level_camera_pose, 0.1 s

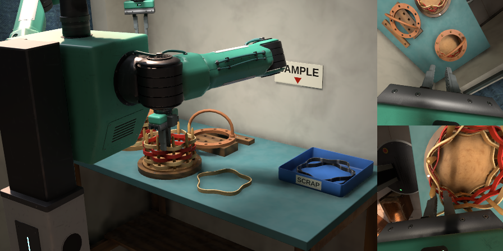R -105 634 1660, 1 100 0, 53 0 85, 14. L -191 305 2012, 1 100 0, -100 1 2, 24. Base. Camera 746, -1 32 95, 100 4 0
R474659665501600500553500585014 L452576753501600500400501502024 B500500500

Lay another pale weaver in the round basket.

R474658665501600499553500585014
